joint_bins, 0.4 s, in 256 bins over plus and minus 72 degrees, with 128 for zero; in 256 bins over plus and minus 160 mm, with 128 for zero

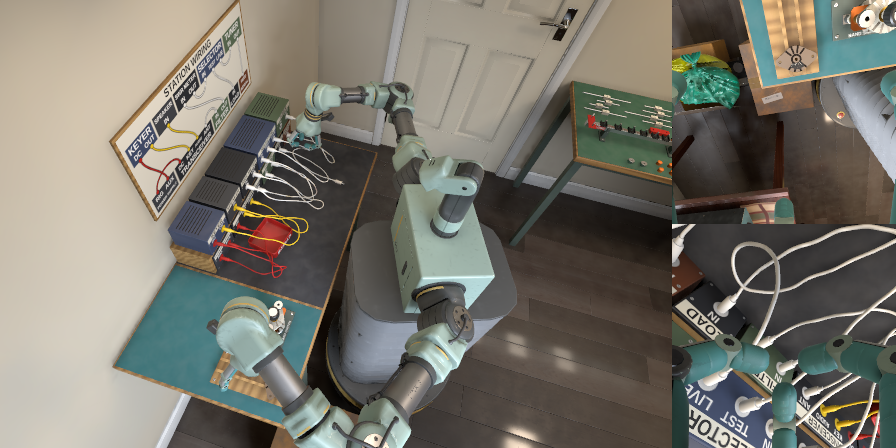R joints 120 96 -108 115 117 -108 -38, 371 -540 145, 27 -9 -96, -2 100 -10, 24, tips 0 -20 133, 17 10 132, -17 10 133. L joints 120 49 -93 97 -118 136 -89, 458 281 310, 0 0 -100, 0 -100 0, 142, tips 0 82 147, 71 -41 147, -71 -41 147. Torso joints 264. Base. Camera 353 513 1190, -7 -56 -83, -100 5 5

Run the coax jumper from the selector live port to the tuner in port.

134 135 121 138 138 116 78 43 128 128 128 128 128 128 128 128 128 128 128 128 128 128 128 128 255 128 128 128 128 128 128 128 128 128 129 128 128 128
